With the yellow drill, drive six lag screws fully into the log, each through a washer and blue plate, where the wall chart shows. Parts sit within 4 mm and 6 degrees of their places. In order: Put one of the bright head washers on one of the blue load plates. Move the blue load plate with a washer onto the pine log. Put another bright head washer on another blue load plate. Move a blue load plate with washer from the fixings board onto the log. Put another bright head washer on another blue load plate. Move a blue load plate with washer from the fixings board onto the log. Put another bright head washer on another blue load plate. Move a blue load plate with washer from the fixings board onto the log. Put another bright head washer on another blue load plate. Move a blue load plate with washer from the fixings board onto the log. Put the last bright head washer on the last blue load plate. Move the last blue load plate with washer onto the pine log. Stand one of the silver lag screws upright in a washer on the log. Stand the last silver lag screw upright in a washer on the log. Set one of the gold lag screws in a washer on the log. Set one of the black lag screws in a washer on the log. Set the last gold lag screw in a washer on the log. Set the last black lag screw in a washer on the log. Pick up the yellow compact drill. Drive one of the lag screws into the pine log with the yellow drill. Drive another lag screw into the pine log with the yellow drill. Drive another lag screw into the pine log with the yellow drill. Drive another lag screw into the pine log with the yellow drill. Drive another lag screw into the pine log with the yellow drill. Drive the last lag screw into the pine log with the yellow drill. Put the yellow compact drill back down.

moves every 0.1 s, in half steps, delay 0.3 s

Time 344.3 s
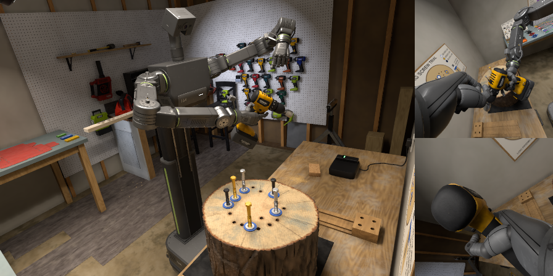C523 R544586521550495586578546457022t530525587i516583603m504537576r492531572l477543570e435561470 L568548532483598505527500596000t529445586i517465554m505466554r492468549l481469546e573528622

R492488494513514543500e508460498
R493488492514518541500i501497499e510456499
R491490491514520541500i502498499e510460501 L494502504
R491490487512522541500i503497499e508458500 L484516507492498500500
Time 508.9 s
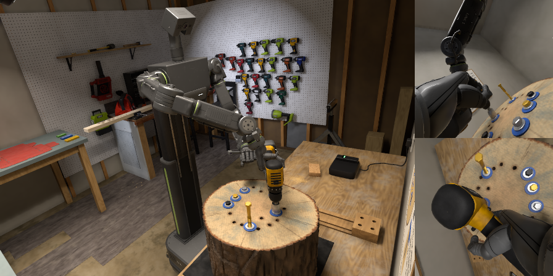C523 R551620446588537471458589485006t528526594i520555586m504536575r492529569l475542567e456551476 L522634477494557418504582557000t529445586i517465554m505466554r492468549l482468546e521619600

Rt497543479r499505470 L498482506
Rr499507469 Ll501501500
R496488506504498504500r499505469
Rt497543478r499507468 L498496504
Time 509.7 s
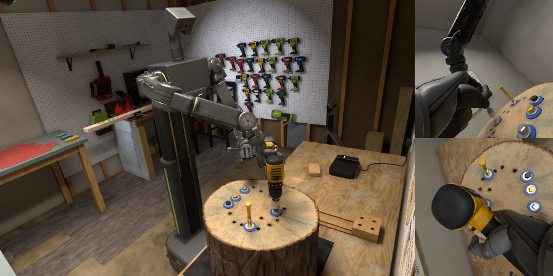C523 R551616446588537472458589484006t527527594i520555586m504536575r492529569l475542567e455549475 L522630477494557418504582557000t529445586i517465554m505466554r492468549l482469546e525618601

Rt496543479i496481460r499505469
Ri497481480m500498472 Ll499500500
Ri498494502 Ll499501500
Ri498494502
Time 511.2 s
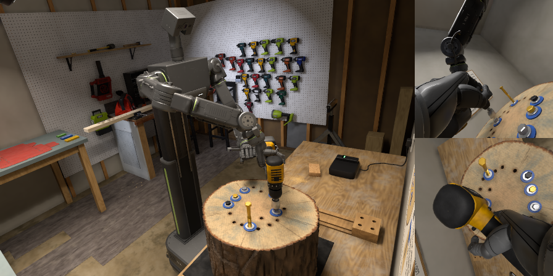C523 R551616446589537472458589484013t527526594i518566595m505537576r492529569l475542567e455549475 L522630477494557418504582557000t529445586i517465554m505466554r492468549l481469546e525618601

Ri501494503m500494485
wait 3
Ri500506501
Ri498500502
Ri497496503m500495488 Ll501500500
Rt498548477i498495503
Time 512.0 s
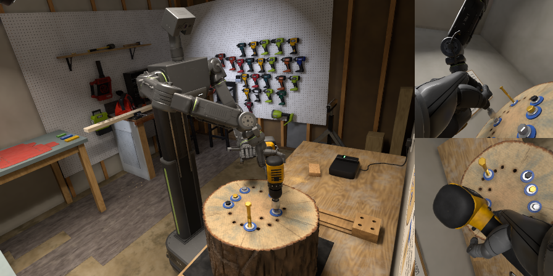C523 R551616446589537472458589484019t527523595i519572599m505537576r492529569l475542567e455549475 L522630477494557418504582557000t529445586i517465554m505466554r492468549l481469546e525618601

hold
Ri500494503
hold
hold
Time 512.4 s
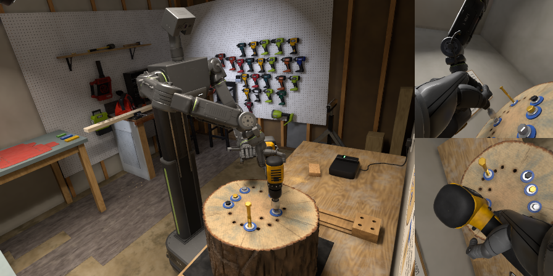C523 R551616446589537472458589484025t527521595i517580600m505538576r492529569l475543567e455549475 L522630477494557418504582557000t529445586i517465554m505466554r492468549l482469546e525618601

hold
R488472505e500486500 L492480504e500500494
R482450503e490474495 L484460501e535486492
R474424496e476460493 L472432498e559470484
R468408492e469454490 L464414494e574456472
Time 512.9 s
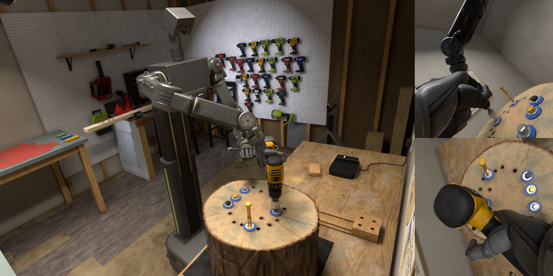C523 R551615446589537472458589484029t527519595i518584601m505538576r492529570l475543567e455549475 L522629477494557418504582557000t529445586i517465554m505466554r492468549l482469546e525618601

R455400483e455452489 L453408487e565450458
R441402476e443454486 L441412476e548452443
R422420465e431466486 L424430465
R410444458e423478487 L412452459
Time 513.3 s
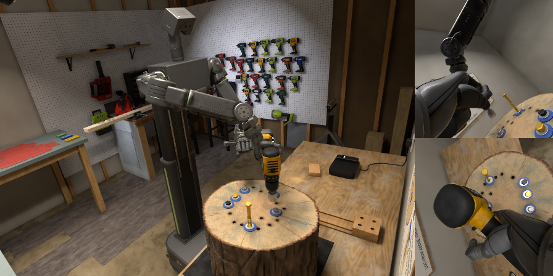C523 R546603444589537472458589484028t527520595i518584601m505538576r492529570l475543567e449541473 L517617475494557418504582557000t529445586i517465554m505466554r492468549l482469546e536612598

R408468456e427490489 L410474458
R416482461e436500492 L418488461
R436494472e454504495 L438498472
R457500485e474508496 L459504485
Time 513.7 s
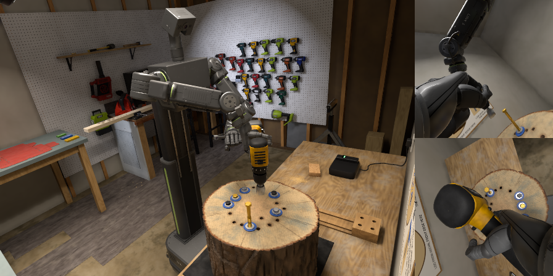C523 R534594436589537472457589484028t527520595i518584601m505538576r492529570l475543567e435537470 L504608468494557418504582557000t529445586i517465554m505466554r492468549l482469546e535608587

R476500497e490502499 L478504497
Re498504500
hold
hold
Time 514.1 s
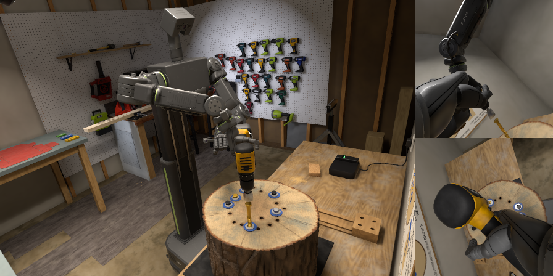C523 R525595431589537472458589484028t527520595i518584601m505538576r492529570l475543567e428537469 L496609463494557418504582557000t529445586i517465554m505466554r492468549l482469546e528609582

R494490508504502504500
hold
R496490508
hold
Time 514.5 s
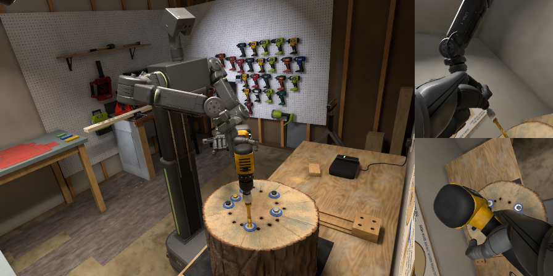C523 R525595431589537472458589484028t527520595i518584601m505538576r492529570l475543567e428538469 L496609463494557418504582557000t529445586i517465554m505466554r492468549l482469546e528609582

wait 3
R498490508 L500496506
hold
L502496506
hold
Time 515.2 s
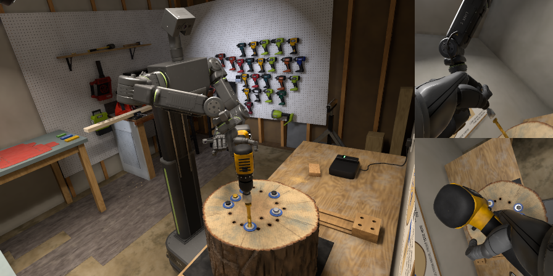C523 R525595431589537472458589484028t527520595i518584601m505538576r492529570l475543567e428538469 L495609462494557418504582557000t529445586i517465554m505466554r492468549l482469546e528609582

R497490510
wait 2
R497494510 L502500508
R499496512502500504500 L504504508
R499500512 L506508506
R497502510 L506508506
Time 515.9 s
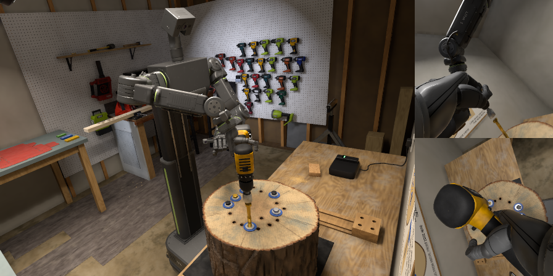C523 R525595431589537472458589484028t527520595i518584601m505538576r492529570l475543567e428538469 L496609462494557418504582557000t529445586i517465554m505466554r492468549l482469546e528609582

R496504508 L504510506
R496504508 L504510506
R496502508e510502501 L504508506
Re512498501 L504504506
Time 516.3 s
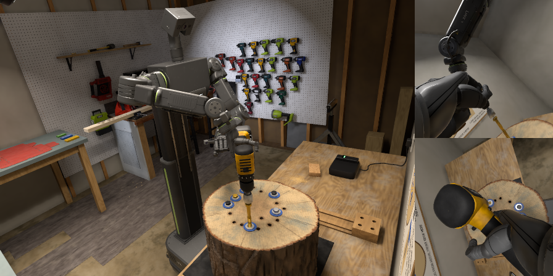C523 R526596432589536471458589484028t527520595i518584601m505538576r492529570l475543567e428538469 L497611463494557418504582557000t529445586i517465554m505466554r492468549l482469546e527610582

R495494510
R495492510 L502498506l500499500
hold
hold
